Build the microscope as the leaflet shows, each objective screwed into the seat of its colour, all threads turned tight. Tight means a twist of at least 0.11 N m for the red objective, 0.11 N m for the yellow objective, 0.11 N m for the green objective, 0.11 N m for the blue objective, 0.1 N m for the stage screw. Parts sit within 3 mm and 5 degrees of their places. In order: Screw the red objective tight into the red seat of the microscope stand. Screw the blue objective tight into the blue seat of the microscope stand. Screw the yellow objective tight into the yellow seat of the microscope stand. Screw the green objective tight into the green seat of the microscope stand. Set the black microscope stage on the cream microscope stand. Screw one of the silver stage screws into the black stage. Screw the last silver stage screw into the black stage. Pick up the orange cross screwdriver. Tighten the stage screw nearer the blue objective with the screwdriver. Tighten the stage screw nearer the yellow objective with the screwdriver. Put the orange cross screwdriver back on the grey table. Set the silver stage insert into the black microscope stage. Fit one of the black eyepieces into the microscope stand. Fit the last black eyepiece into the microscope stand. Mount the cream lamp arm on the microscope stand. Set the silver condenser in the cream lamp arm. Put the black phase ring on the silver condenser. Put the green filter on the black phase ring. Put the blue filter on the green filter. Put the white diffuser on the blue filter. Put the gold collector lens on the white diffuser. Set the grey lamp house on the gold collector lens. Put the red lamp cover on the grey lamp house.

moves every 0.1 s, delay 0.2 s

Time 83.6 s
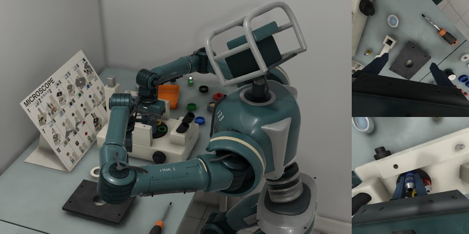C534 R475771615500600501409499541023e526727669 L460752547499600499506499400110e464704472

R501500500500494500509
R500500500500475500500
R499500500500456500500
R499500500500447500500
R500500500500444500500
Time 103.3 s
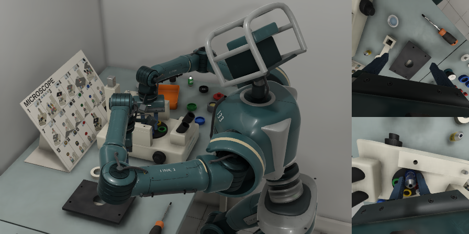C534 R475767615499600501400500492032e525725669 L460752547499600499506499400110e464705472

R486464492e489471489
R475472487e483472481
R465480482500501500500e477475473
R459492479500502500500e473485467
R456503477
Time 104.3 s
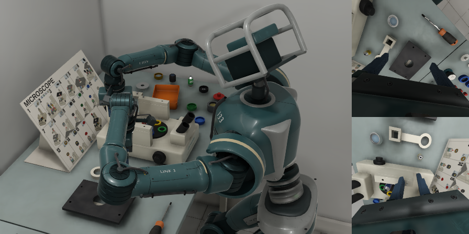C534 R447753601500600502400501495032e506708645 L460752547499600499506499400110e464705472

R487548494500501500500
R494538497
R498526499
R499512500
R500505500
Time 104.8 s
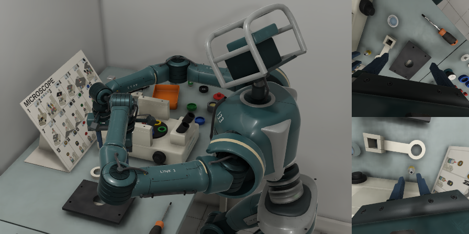C534 R438775596500600501400500497032e501719636 L460752547499600499506499400110e464705472

hold
hold
hold
R499510501500500501514
R498520501
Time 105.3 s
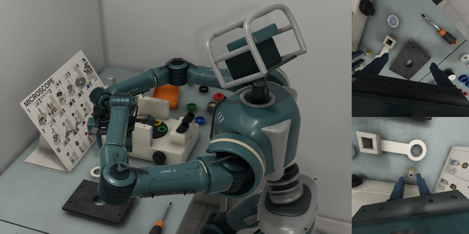C534 R437778596500600501400500496032e501721636 L460752547499600499506499400110e464705472

R499526501
R500525500
R500520500
R500513500
R500506500
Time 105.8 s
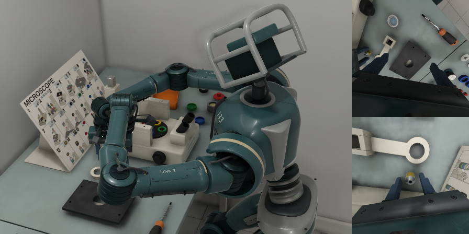C534 R437789597499600501400499496046e501726636 L460752547499600499506499400110e464705472

hold
hold
R500500500500501500460
R500500500500501500460
R500500500500500500460
R500500500500500500464
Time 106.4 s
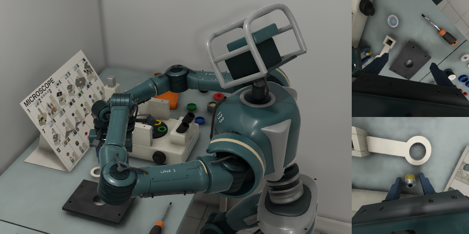C534 R437791597499600501400499497045e501727636 L460752547499600499506499400110e464705472

hold
hold
hold
hold
R500486500
R500471500
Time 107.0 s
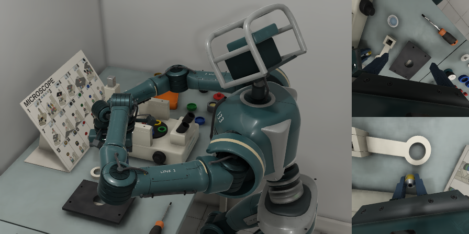C534 R437791597499600501400499497023e501727636 L460752547499600499506499400110e464705472

R498455501
R497448502500499500500
R495444504
R493445505500499500500
R491445508500493500500
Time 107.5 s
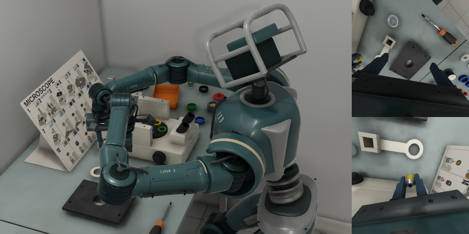C534 R436772597499600501400499497023e501719636 L460752547499600499506499400110e464705472

R490446512500485500500
R491450517500478500500
R493456521500474500500
R500467525500474501500
R509479527500475501500
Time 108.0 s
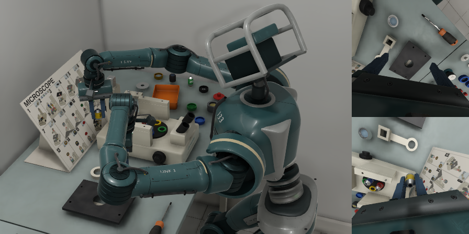C534 R431743604499600501404499473023e500705631 L460752547499600499506499400110e464705472

R522494530501472501500
R533506530501467500500
R541516528500463500500
R545521524500461500500
R546524520500461500500
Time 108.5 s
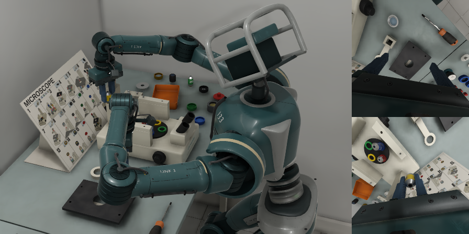C534 R442738618498600501432500427023e507701645 L460752547499600499506499400110e464705472

R546526517501461499500
R546528515501463499500
R545529513500466500500
R543532511500470500500
R538533509500475499500
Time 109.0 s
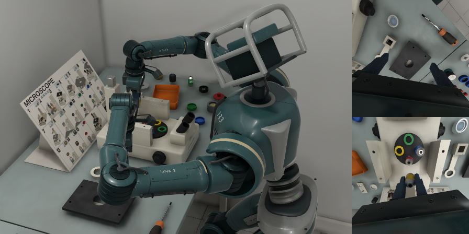C534 R466752628498600501495501400023e525711668 L460752547499600499506499400110e464705472

R526528505500483499500
R514522503500490499500
R506512501501495500500
hold
R500500499500500500500
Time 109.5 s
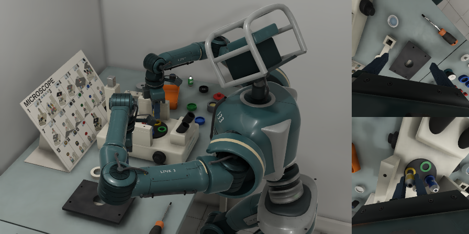C534 R481766632499600501529501404023e539719678 L460752547499600499506499400110e464705472

hold
hold
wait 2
R499503500500500499500
R498507500
R499508500500500499500
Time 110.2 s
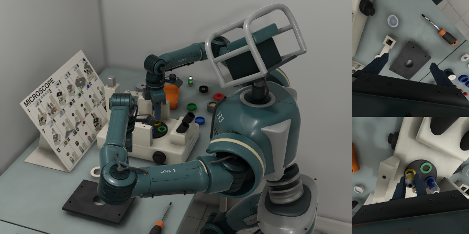C534 R481767631499600501529501404023e539719678 L460752547499600499506499400110e464705472

R500507500
R500506500
R500505500
R500503500
hold
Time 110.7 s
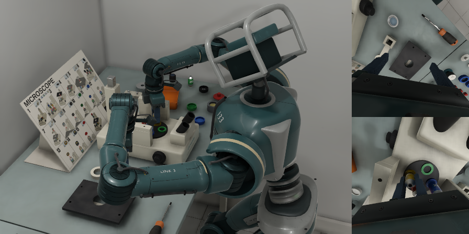C534 R480770631501600501530501404023e538721678 L460752547499600499506499400110e464705472

hold
R499500500500523501500e501497501
R499500501500546501500
R499500501500555501500
R499500501500555500500
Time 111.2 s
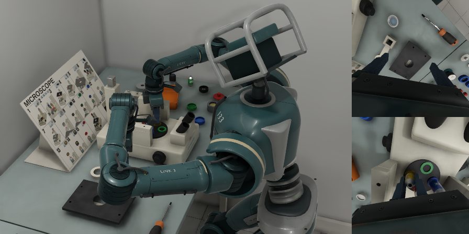C534 R481771631501600501508501400023e538721678 L460752547499600499506499400110e464705472

R499500501500555500500
R499500501501556500500
R499500500501556500500e500497501
R499500500501556500500
R500500500501556500500
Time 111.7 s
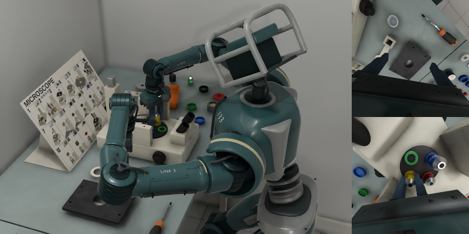C534 R481771632500600500420501441023e539721678 L460752547499600499506499400110e464705472

R500500500501556500500
R500500500501556500500
R499500500501552500500
R499500500500533499500e499498500
hold
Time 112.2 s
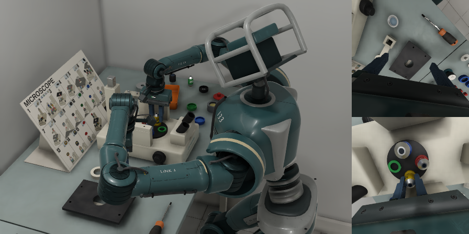C534 R481771632500600500407500537023e539721678 L460752547499600499506499400110e464705472

hold
R499500500500500500500
hold
hold
R499500500500498500510
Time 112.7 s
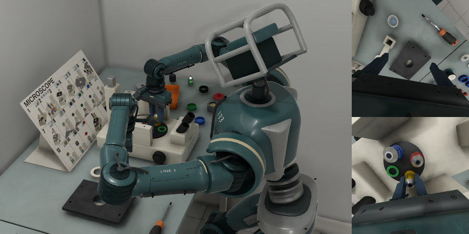C534 R481771632500600500417500555023e539720678 L460752547499600499506499400110e464705472

R499500500500493500509
R499500500500475500500
R500500500500456500500
R500500500500446500500
R500500499500445500500e499499500
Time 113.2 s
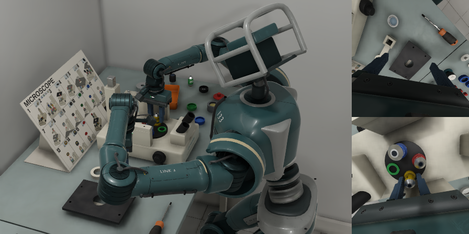C534 R481771632500600500406500533032e539720678 L460752547499600499506499400110e464705472

R500500499500444500500
R500500500500443500500
R500500500500444500500
R500500500500444500500e500498501
R500500500500444500500
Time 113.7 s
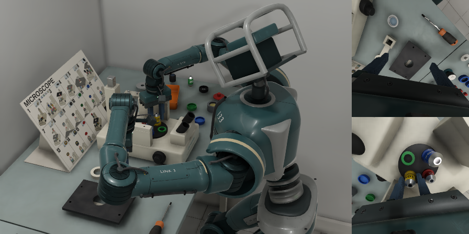C534 R481771632500600501422501437032e539721678 L460752547499600499506499400110e464705472

R500500500500444500500
R499500500499444500500
R499500500499444500500
R500500500500444500500e500498501
R500501500500444501500
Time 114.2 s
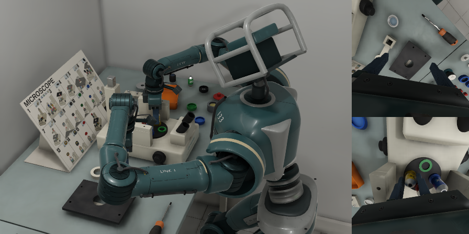C534 R480771631501600501513501401032e539721678 L460752547499600499506499400110e464705472

R500500500499444501500
R500500500499443500500
R500500500500444500500
R500500500500444500500
R500500500500445500500e500496501
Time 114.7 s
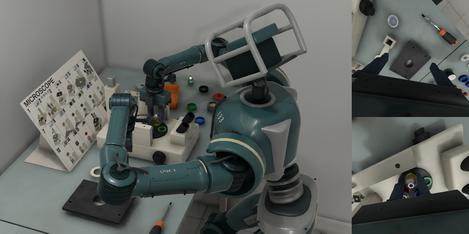C534 R481771631500600500592500460032e539721678 L460752547499600499506499400110e464705472

R500500500500445500500
R500500500500444500500
R500500500500444500500
R499500500500444500500
R500500499500443500500
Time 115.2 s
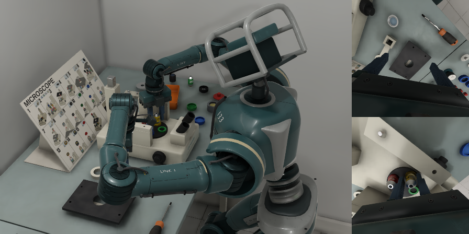C534 R481771631500600501583499556032e539720678 L460752547499600499506499400110e464705472

R500500500500444500500
R500500500499444500500
R500500500499445500500e500498500
R500500500500448500500
R500500500500466500500
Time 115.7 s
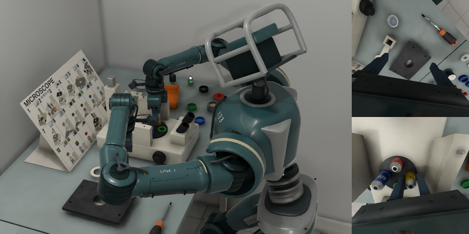C534 R480771631500600500495500600032e539721678 L460752547499600499506499400110e464705472

R500501500500488500500
R500500500
hold
R500500500500500500468
R500500500500501500500
R500500500500506500500
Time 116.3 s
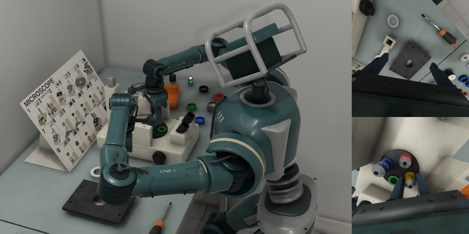C534 R480771631500600501456500590032e539721678 L460752547499600499506499400110e464705472

R500500500500525500500
R500500500500544500500
R500500500500554500500
R500500500500556500500e499496500
R500500500500556499500
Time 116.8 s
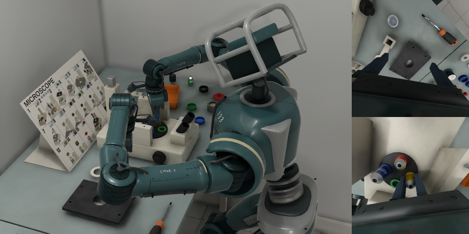C534 R480771631500600501488499599023e539721678 L460752547499600499506499400110e464705472

R500500499500555499500
R500500499500556500500
R499500498500556500500
R499500498500556500500
R499500498500556500500
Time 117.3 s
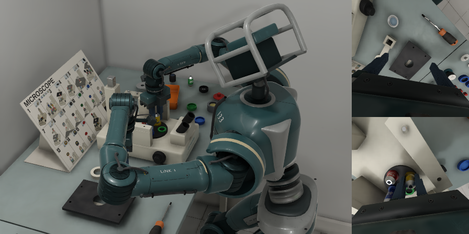C534 R481771632500600501578500562023e539721678 L460752547499600499506499400110e464705472

R498500498500556500500
R498500498500556500500e498496500
R498500498500556500500
R497500498500555499500
R497500498500555499500
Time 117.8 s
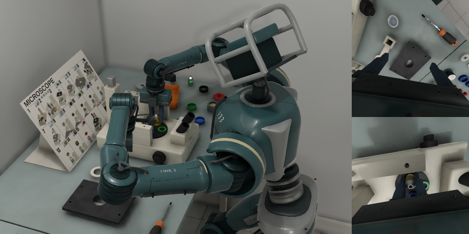C534 R481771632500600501594500465023e539721678 L461752547499600499506499400110e464705472

R496500498500556500500
R496500498500556500500
R496500499500557500500
R496500499500556500500
R496500500501556500500
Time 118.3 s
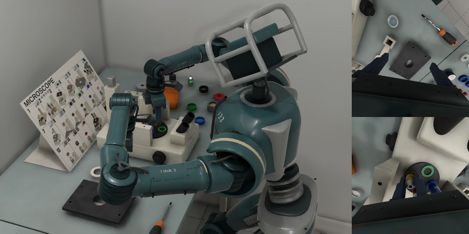C534 R481771631501600501519501402023e539721678 L461752547499600499506499400110e464705472

R496500500501556500500e497497499
R496500500501556501500e499496500
R496500501501556501500e499497499
R496500501501556500500
R497500501501557500500
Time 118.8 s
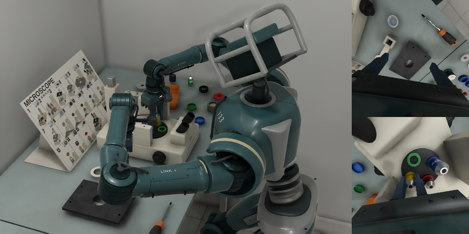C534 R481771631501600500426501432023e539720678 L460752547499600499506499400110e464705472

R497500501501557500500
R497500501501556500500
R498500501501552500500
R498500501501534500500
hold
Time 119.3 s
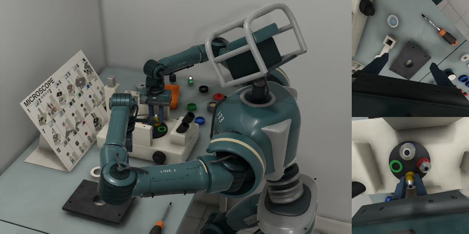C534 R481771631500600500404500528023e539721678 L460752547499600499506499400110e464705472

hold
hold
R500500500500500500500
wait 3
R499500501500498500510
R499500501500494500509
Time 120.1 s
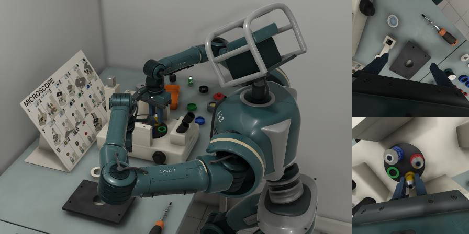C534 R481771631500600500417500555023e539721678 L460752547499600499506499400110e464705472

R499500501500475500500
R500500500500456500500
R500500500500446500500
R500500500500444500500
R500500500500443500500
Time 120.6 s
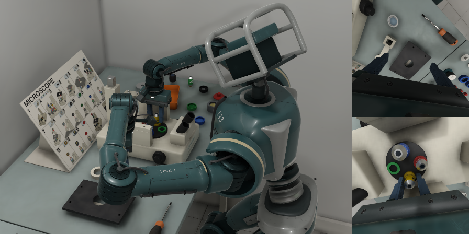C534 R480771631500600500403500523032e539721678 L460752547499600499506499400110e464705472

R500500500500444500500e501497501
R500500500500443500500
R500500500500444501500
R500500500500444500500
R500500500500443500500
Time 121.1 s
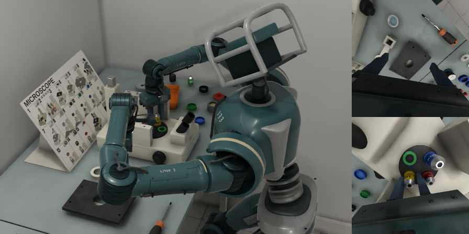C534 R480771631501600501430501429032e538721678 L460752547499600499506499400110e464705472

R500500500499443500500
R500500500499444500500e500498500
R500500500500443500500
R500500500500443501500
R500500500500443500500
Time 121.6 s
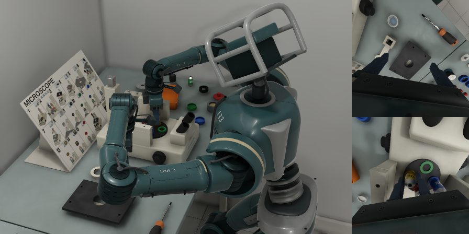C534 R480771631501600500524500403032e538721678 L460752547499600499506499400110e464705472

R500500500500444500500
R500500500499443500500
R500500500499444500500e500498500
R500500500500443500500
R500499500500443500500
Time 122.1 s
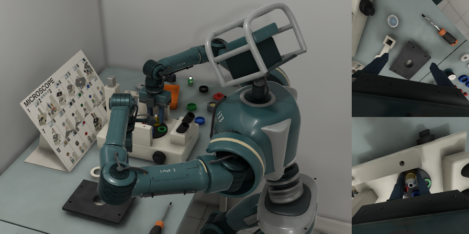C534 R480771631500600501596500472032e538722678 L460752547499600499506499400110e464705472

R500500500500444500500
R500500500500444500500
R500500500500444500500
R500500500499443500500e500497500
R500500500499444500500
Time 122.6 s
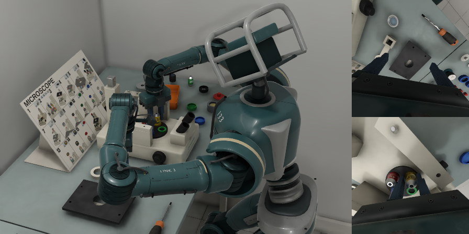C534 R480771631500600501574499568032e538722678 L460752547499600499506499400110e464705472

R500500500500444500500
R500501500500444500500
R500500500500447500500
R500500500500467500500
R500500500500487500500
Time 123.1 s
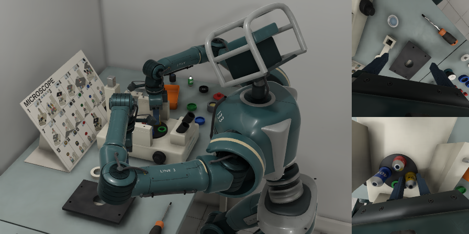C534 R480771631501600501479499598032e538721678 L460752547499600499506499400110e464705472

hold
hold
R500500500500502500468
R500500500500506500500
R500500500500524500500
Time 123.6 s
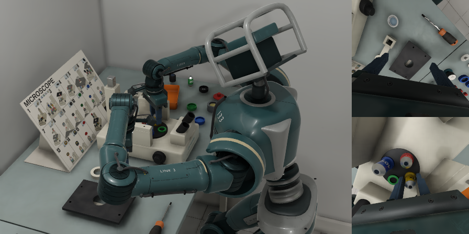C534 R480771631501600501451500587032e538722678 L460752547499600499506499400110e464705472

R500500500500544500500e501496501
R500500500500554500500
R500499500500556500500
R500500500500556500500
R500500499500556500500
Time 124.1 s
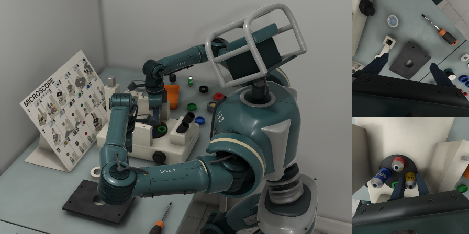C534 R480771631500600501504499600025e538721678 L460752547499600499506499400110e464705472

R500500499500556500500
R500500498500556500500
R500500498500556500500
R499500498500555500500
R499500497500555500500e498498499
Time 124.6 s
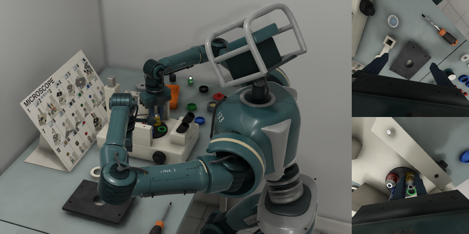C534 R481771632500600501587500548023e539722678 L460752547499600499506499400110e464705472

R498500497500555500500
R498500497500556500500
R497500497500556499500
R497500498500556499500
R496500498500556500500e496497498
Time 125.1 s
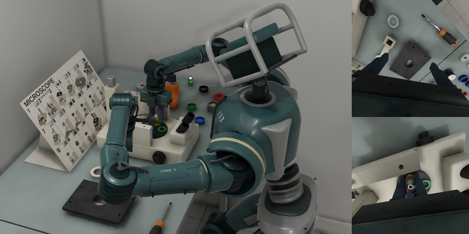C534 R481771632500600501587500451023e539721678 L461752547499600499506499400110e464705472

R496500498500556501500
R496500499500556501500
R496500499500556501500
R495500499501557500500
R495500500501557500500
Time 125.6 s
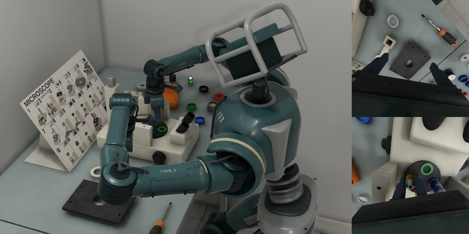C534 R481771631501600501504500400023e539721678 L461752547499600499506499400110e464705472

R495500500501556501500
R496500501501555501500e498497499
R496500501501557501500e500497500
R496500502501556500500e498498499
R497500502501557500500
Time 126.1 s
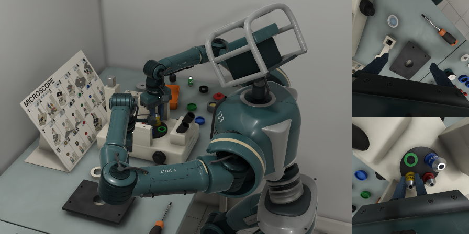C534 R481771631501600500417501444023e539721678 L460752547499600499506499400110e464705472

R497500502501557500500
R498500502501552500500
R498500502501534500500
R499500502501513499500
hold
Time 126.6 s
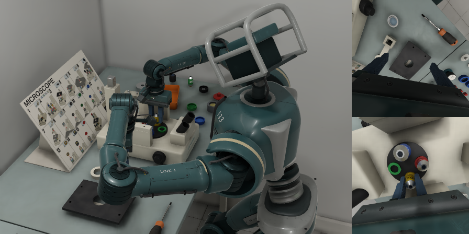C534 R481771631500600500408500540023e539721678 L460752547499600499506499400110e464705472

hold
R500500500500500500500
hold
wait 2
R499500501500498500510
R499500502501494500509
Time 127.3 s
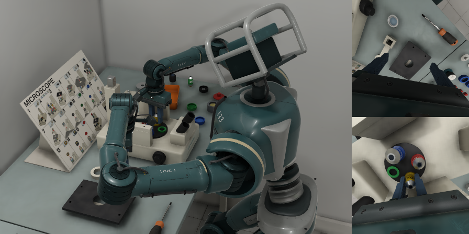C534 R481771631500600500414500551023e539721678 L460752547499600499506499400110e464705472

R499500502501476500500
R500500500500457500500
R500500499499446500500
R500500500500445500500
R500500500500444500500
